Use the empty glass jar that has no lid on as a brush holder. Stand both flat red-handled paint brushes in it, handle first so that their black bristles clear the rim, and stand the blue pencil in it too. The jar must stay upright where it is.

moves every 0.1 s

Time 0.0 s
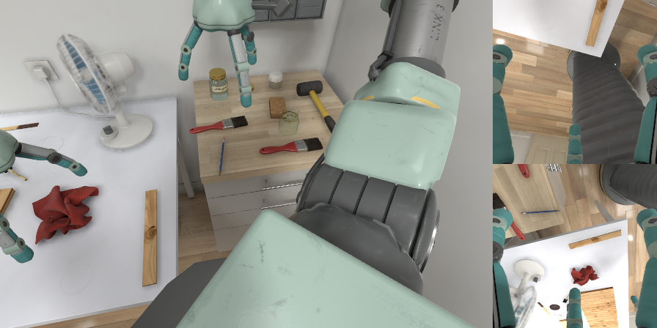C549 R493558356500600500441500419142t500418647i571541647m429541647e562512353 L419579301500600500558500581142t500582647i571459647m429459647e390528237

R501499498t500501500i499500500m501500500 L500499498
R510499505500499500500t500509500i492496500m508496500
R524499516500498500500t500512500i490494500m510494500
R539500528500495500500t500511500i491494500m509494500
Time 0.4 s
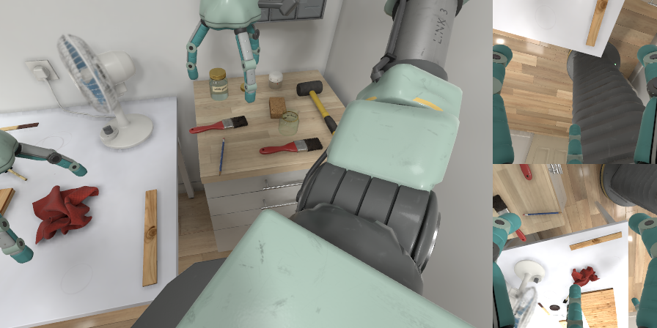C549 R497558359500600500442500418127t500429647i562536647m438536647e565513352 L419579301500600500558500581142t500582647i571459647m429459647e390528237

R550502536500492500500t500507499i491495499m509495499
R555506539500488500500t500506500i491495500m509495500 L502498499
R556511540500486500500t500505500i492495500m508495500
R554516539501485499500t500506500i496498500m504498500
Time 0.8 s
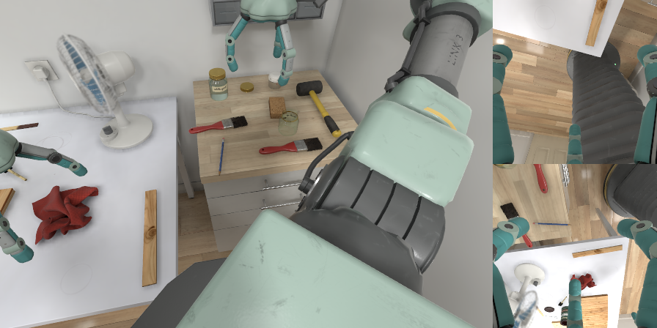C549 R513561371499600499453499412106t500436647i552530647m448530647e575523350 L418579301500600500558500581142t500582647i571459647m429459647e389528237

R552521537501485499500t500501500i499499500m501499500
R550526535501485499500t500507501i485491500m515491500
R549532534501485499500t500503500i499499500m501499500
R547539532501485499500t500503500i497498500m503498500
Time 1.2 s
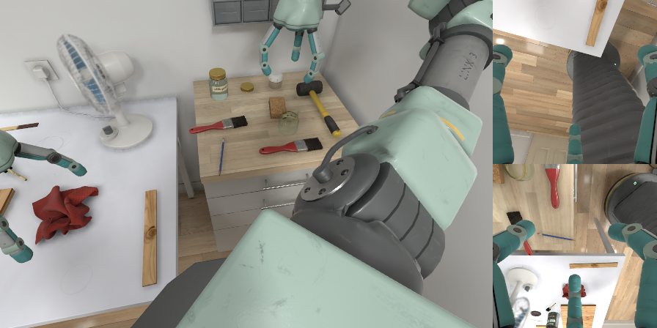C549 R526568381499600499466499406090t500442647i544525647m456525647e584530346 L418579301500600500558500581142t500582647i571459647m429459647e389528237

R544546530501485499500t500500499i506504499m494504499
R540552527501485499500
R535557523501485499500 L500499498
R530560520500485499500
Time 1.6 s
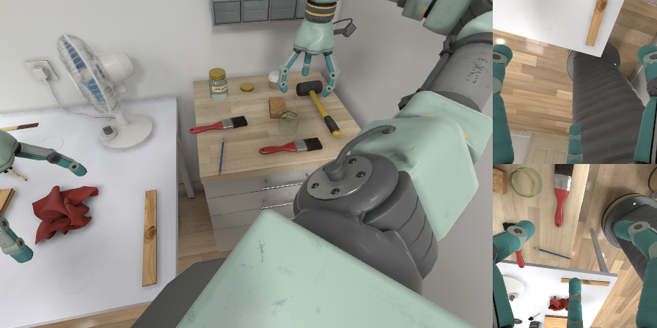C549 R539584391499600500482500402099t500442646i549529646m451529646e590532341 L418579301500600500558500581142t500582647i571459647m429459647e389528237

R525563517500485500500m499500500
R521565514500485500500e500517504
R518567511501485500500e498518506
R515568509501485500500e495520509
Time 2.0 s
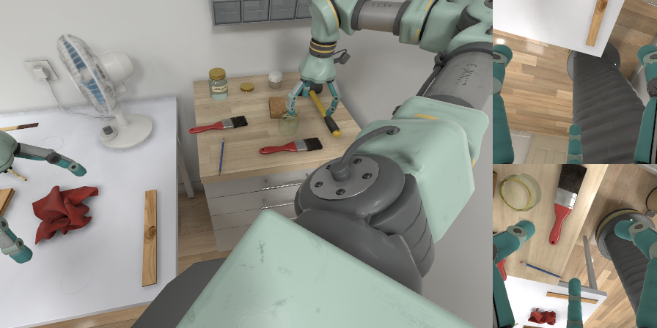C549 R547607397500600499500499400100t500442646i550529646m450529646e591536341 L418579301500600500558500581142t500582647i571459647m429459647e389528237

R512568506501485500500
R509569505501486500500
R507569503501488500500
R505566502501492500500
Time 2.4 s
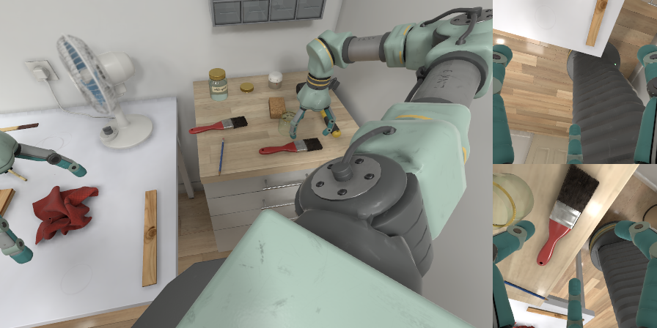C549 R550630399500600499515499401100t500442646i550529646m450529646e588542345 L418579301500600500558500581142t500582647i571459647m429459647e389528237

R504559500
R502546499501498500500
R502528498
hold
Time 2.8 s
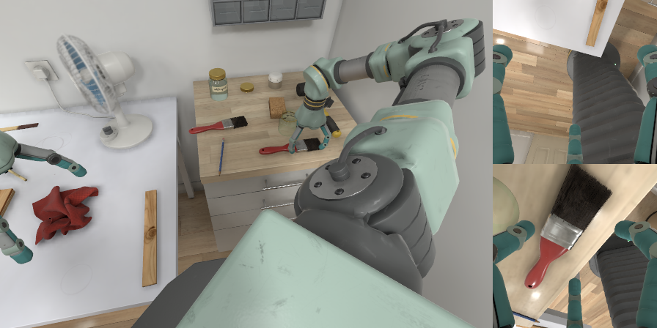C549 R551644399500600500518500402100t500442646i550529646m450529646e584546348 L418579301500600500558500581142t500582647i571459647m429459647e389528237

R501503498
hold
hold
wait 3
R500497498
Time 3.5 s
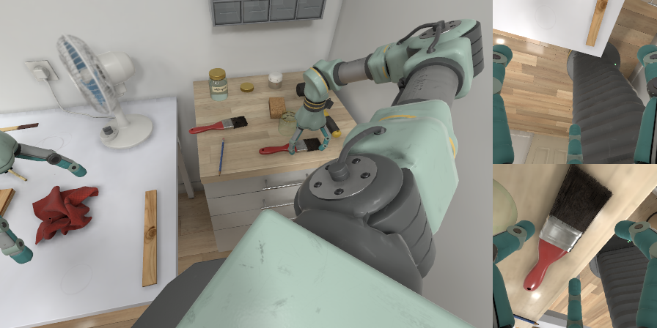C549 R551645399500600500518500402100t500442646i550529646m450529646e584547349 L418579301500600500558500581142t500582647i571459647m429459647e389528237

R500496497
hold
R500497498
hold
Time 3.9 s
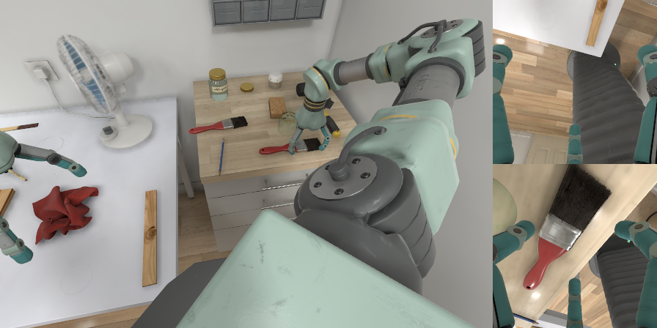C549 R551644399500600500518500402100t500442646i550529646m450529646e584546349 L418579301500600500558500581142t500582647i571459647m429459647e389528237

hold
Rt500494500i486492500m514492500
Ri485491501m515491501
Ri486492501m515492501
Rt500499500i487492500m513493500
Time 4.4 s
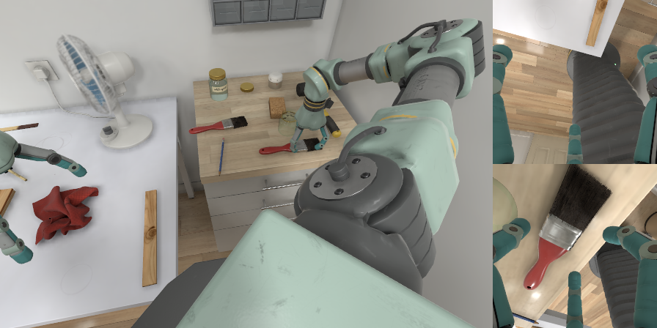C549 R551644399500600500518500402082t500437646i537521647m463521647e584547349 L418579301500600500558500581142t500582647i571459647m429459647e389528237

Ri488493499m512493499
hold
Ri495497500
Rm502499500
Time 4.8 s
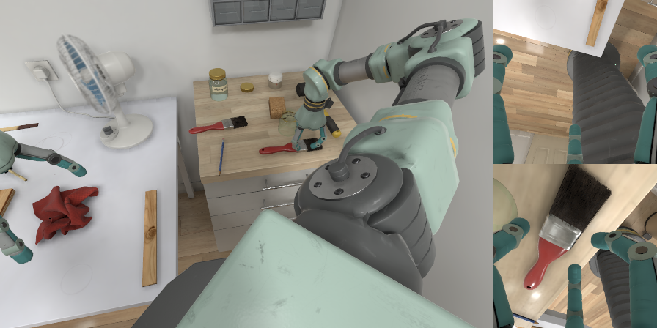C549 R551644399500600500518500402065t500436646i525515646m475515646e584547349 L418579301500600500558500581142t500582647i571459647m429459647e389528237

hold
hold
R501507498502501501500
R502515498504501501500
R503520497504501501500
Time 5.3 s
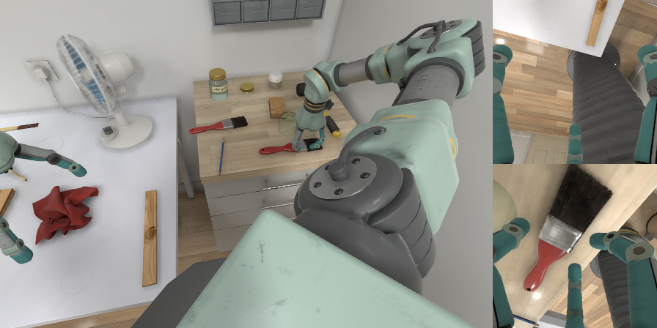C549 R551646399499600502517502401064t500436646i524514647m475514646e584547349 L418579301500600500558500581142t500582647i571459647m429459647e389528237

R502519498503501501500
R501512498
hold
hold
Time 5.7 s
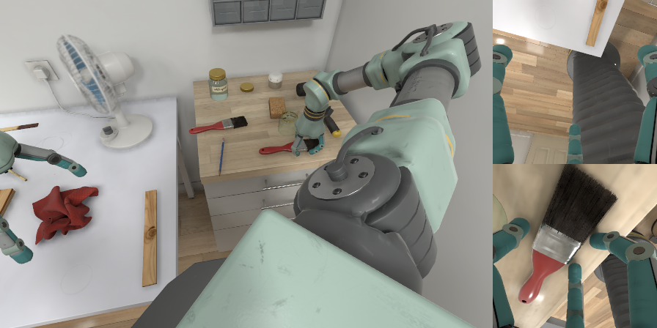C549 R551651399499600504516504401064t500436646i524514647m475514646e583548349 L418579301500600500558500581142t500582647i571459647m429459647e389528237

hold
hold
Rt500515500i491495500m510494500
hold
hold
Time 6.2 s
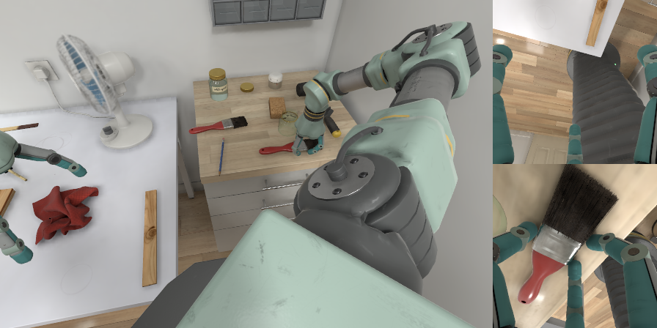C549 R551652398498600504516504401048t500447647i519511647m481511647e583548350 L418579301500600500558500581142t500582647i571459647m429459647e389528237

Rt500507500i495497499m505497499
Rt500510500i493494498m507495498
Rt500513500i491492497m508493498
Rt500515499i490490496m508491497
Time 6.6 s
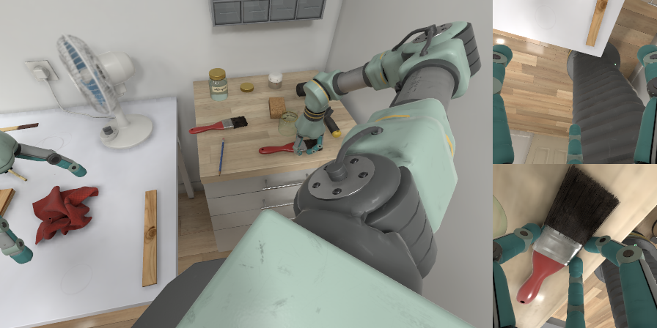C549 R551651399498600504516504401044t500449647i516511648m485511647e583548349 L418579301500600500558500581142t500582647i571459647m429459647e389528237

Rt500517498i490489494m508490495
Rt500519498i490487493m507489494
hold
hold
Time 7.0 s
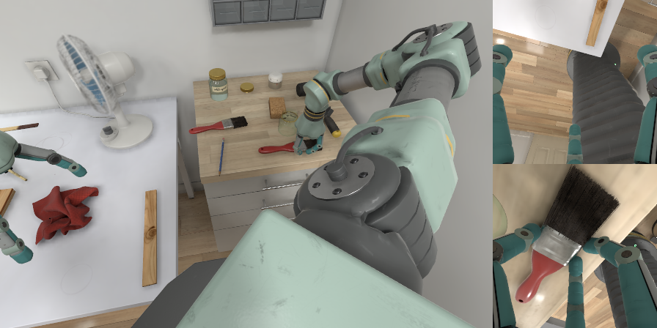C549 R551651399498600504516505401041t500449647i514510647m486509647e583548350 L418579301500600500558500581142t500582647i571459647m429459647e389528237

R500484499
R500468499500498500500
R500453500500489500500
R500447500500478500500t500490501i506506503m496506503e514487488
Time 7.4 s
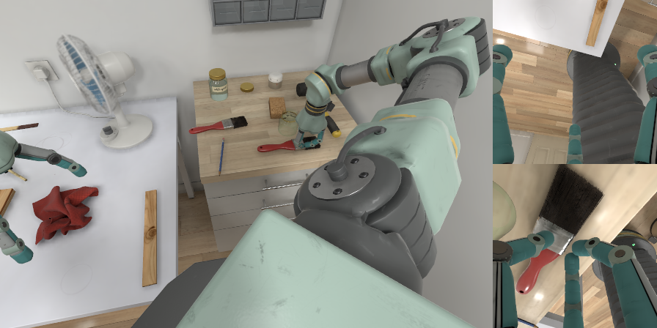C549 R551644399498600504519505402017t500466645i507499642m491500643e585545347 L418579301500600500558500581142t500582647i571459647m429459647e389528237

R501447501500466500500t500485501
R501451501500459500500i507508504
R501455503500455499500
R500458503501453498500
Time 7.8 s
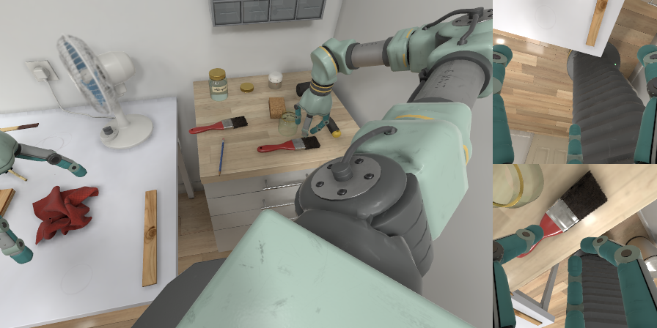C549 R551629400497600504555505417038t500452646i514508647m486508647e589541344 L418579301500600500558500581142t500582647i571459647m429459647e389528237

R499460504505454495500
R499461503509455492500m499500500
R499462504515456491500
R500463504518457491500
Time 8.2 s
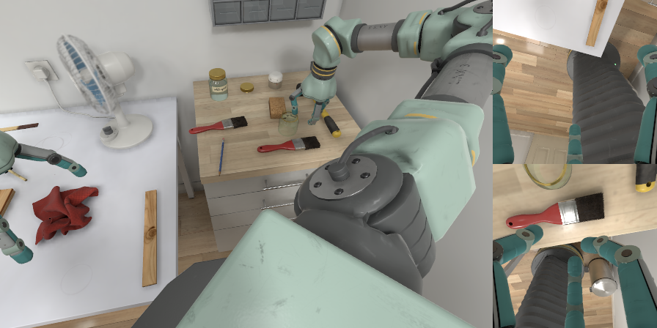C549 R551617401501599511588504453039t500451646i515508647m485508647e591536341 L418580301500600500558500581142t500582647i571459647m429459647e389528237

R500464505521458493500e516485479
R500465506522459495500
R500466509523459498500
R500467511523459500500
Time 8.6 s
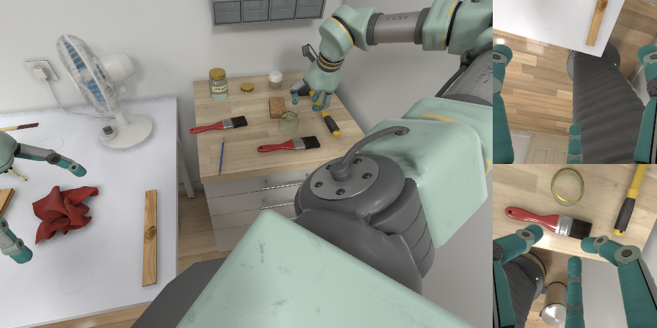C549 R551606405497594533600503498039t500451646i515508647m485508647e597530333 L418579301500600500558500581142t500582647i571459647m429459647e389528237

R500468514524459503500
R499469518525461505500
R496470529529469509500
R492472541534480513500e515532488
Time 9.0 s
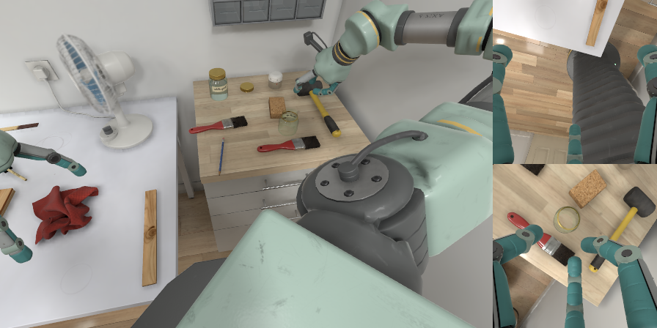C549 R550596411476582552591502540039t500451646i515508647m485508647e603530324 L418579301500600500558500581142t500582647i571459647m429459647e389528237

R489482551538490517500e509545499
R485493556538496518500
R481504553532498516500
R478510548523499512500
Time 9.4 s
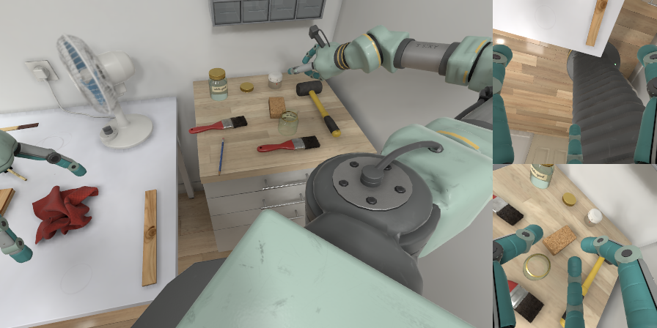C549 R546592429459551576588499548039t500451646i515508647m485508647e605546325 L418579301500600500558500581142t500582647i571459647m429459647e389528237

R481509534514499507500
R488505519
hold
hold
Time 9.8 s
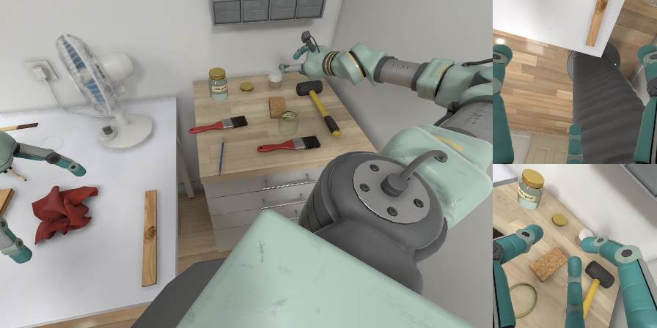C549 R542594438456539581587498549039t500451646i515508647m485508647e602555329 L418579301500600500558500581142t500582647i571459647m429459647e389528236

hold
hold
L501499499
Rt500497501i506503502m494503502
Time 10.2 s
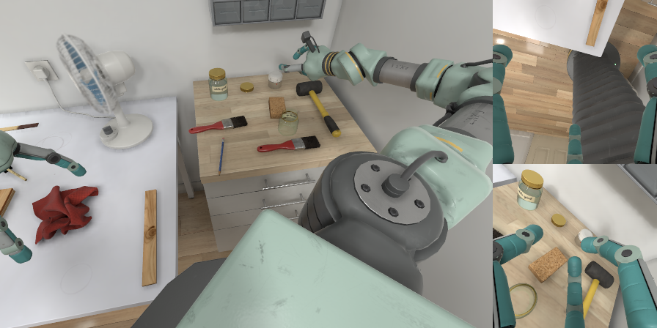C549 R542594438456539581587498549039t500451646i515508647m485508647e602556330 L418579301500600500558500581142t500582647i571459647m429459647e389528237

Rt500487503i522513506m478513506
Rt500477502i541524504m459524504
Rt500473500i547527498m453527498
Rt500483498i535521494m465520494
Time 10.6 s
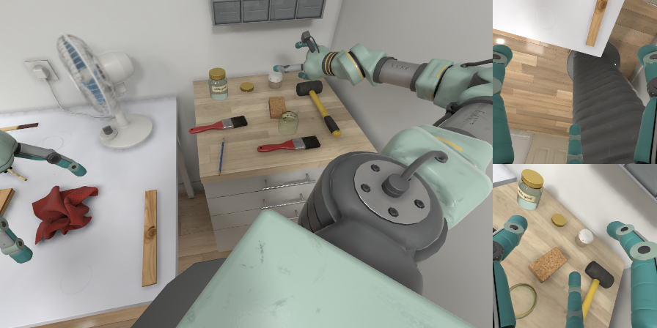C549 R542595438456539581587498549097t500433649i544525653m456525653e602555330 L418579301500600500558500581142t500582647i571459647m429459647e389528237

Rt500489497i519511494m481511494
R500498499
hold
Rt500499500
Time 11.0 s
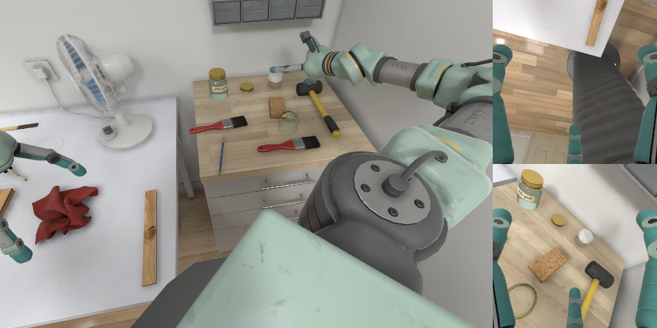C549 R542594439456539581587498549142t500417646i570541647m429541647e602555330 L418579301500600500558500581142t500582647i571459647m429459647e389528237

R500497498t500504501i498499500m502499500
R501484491498504500500t500514501i491495500m509495500
R503468483495508499500i490494500m510494500
R504457475491514499500t500509499i491495499m509495499
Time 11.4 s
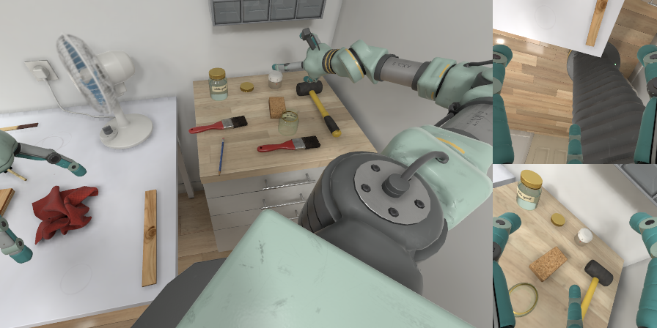C549 R542591437458540581589499546128t500429647i562536647m437536647e603555328 L418579301500600500558500581142t500582647i571459647m429459647e389528237

R505456470487519498500t500506499i491495499m509495499
R506461465484524499500t500505500i490494500m510495500
R507468461481528499500t500505500i489494500m510494500
R509482456479531501500t500506500i489494500m511494500
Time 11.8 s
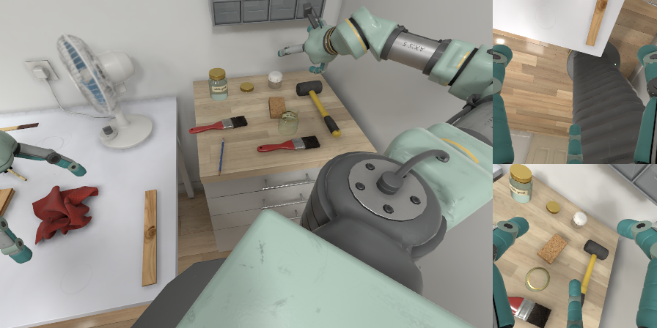C549 R544579428477554581597504524105t500436647i551529647m449530647e604550327 L418579301500600500558500581142t500582647i571459647m429459647e389528237

R510496453477533503500t500508500i490494500m510494500
R510515454477535506500t500508499i490494498m510494499
R509532458476537508500t500508500i490494495m510494495
R507546465477538511500t500509500i490494491m510494491e484500521
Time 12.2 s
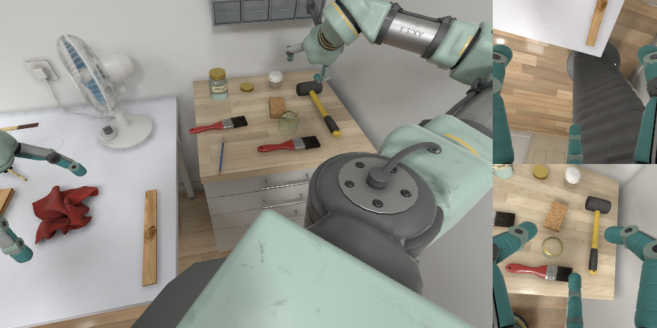C549 R547582414501572569599511487078t500446646i538522644m462522645e602545329 L418579301500600500558500581142t500582647i571459647m429459647e389528237

R506555473477538513500t500509500i488493488m512493487e485508521
R505560479479537516500t500511495i490494491m510494491
R504562484481537518500t500512491i491494495m510494495
R504563486484537520500t500512489i492495499m509495499
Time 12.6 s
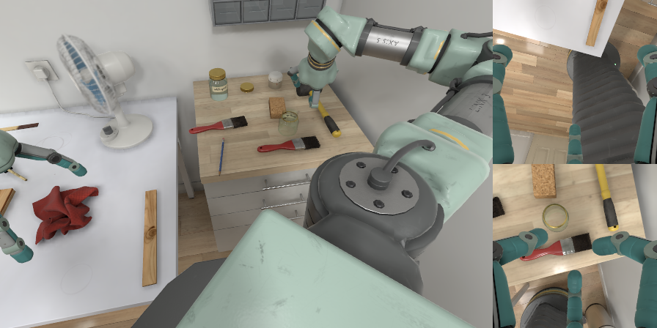C549 R549601406512587548582518446048t500460642i524514633m475514633e598547335 L418579301500600500558500581142t500582647i571459647m429459647e389528237

R503563489486538521500t500513491i490494500m510494500
R503564491489537523500t500510495i495498500m505497500e495519504
R503564492491537524500t500507498i495498500m504498500e498522501
R503565494494534523500t500505499
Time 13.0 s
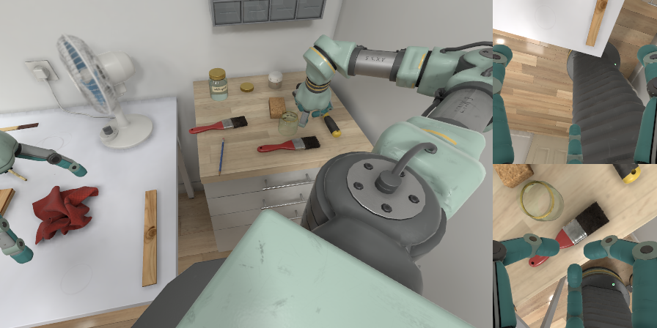C549 R550622403506595531548525416027t500473633i516510633m483509633e597553336 L418579301500600500558500581142t500582647i571459647m429459647e389528237

R502565495496530521500t500504500i498499500
R502562496499522515500t500507500
R501555496500513509500t500506500
R501538497t500501499i499499499m502499499
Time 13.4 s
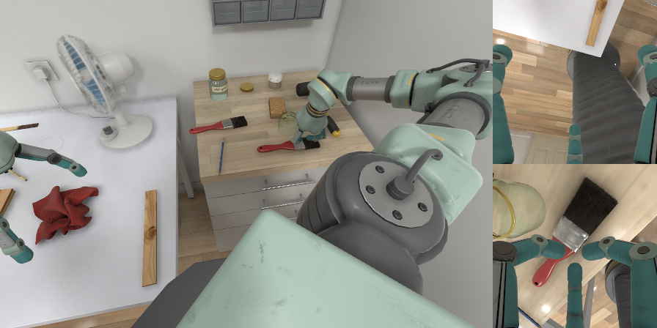C549 R550643402496596528519528406020t500481633i515509633m485509633e596558337 L418579301500600500558500581142t500582647i571459647m429459647e389528237

R500521498t500503497i494496496m506496496
Rt500502500i501500500m500500499
R500501498i502501501m498501501
hold
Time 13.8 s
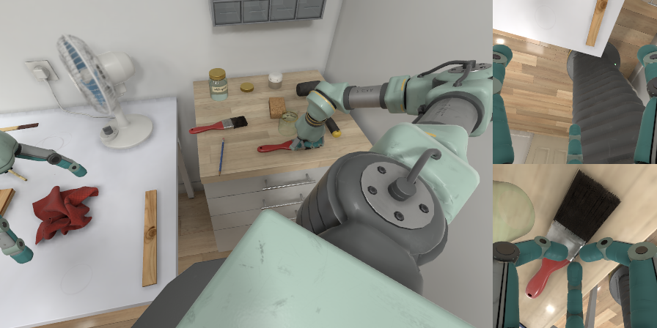C549 R550649402495596529517529406016t500483632i514508632m486508632e595559338 L418579301500600500558500581142t500582647i571459647m429459647e389528237

Rm499501501
Rt500494504
Rt500474510
Rt500472510
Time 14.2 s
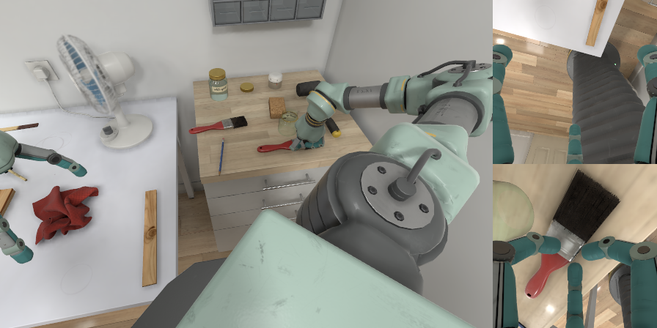C549 R550649401495596528517529406028t500467640i515509632m485509632e595559338 L418579301500600500558500581142t500582647i571459647m429459647e389528237

Rt500474505
hold
Rt500493500
Rt500498500
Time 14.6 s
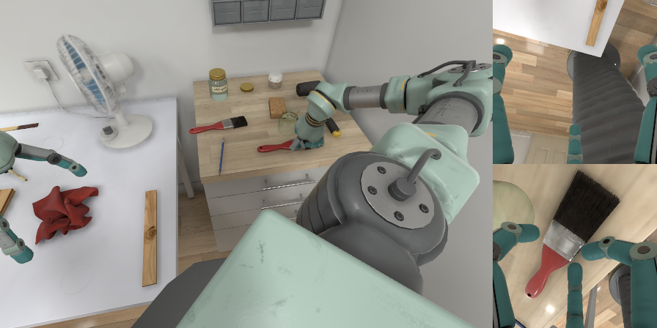C549 R550649401495596529517529406041t500447643i515509632m485509632e595559338 L418579301500600500558500581142t500582647i571459647m429459647e389528237

Rt500501499
hold
Rt500502499
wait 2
R500504498500501501500e495496506
R501510497500502501500e493495508
R501510497e492495509
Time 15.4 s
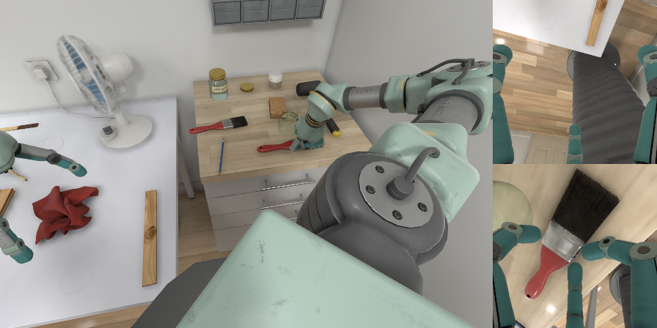C549 R550650401495596528516529406040t500450642i515509632m485509632e594558339 L418579301500600500558500581142t500582647i571459647m429459647e389528237

hold
hold
R500499498
hold
hold
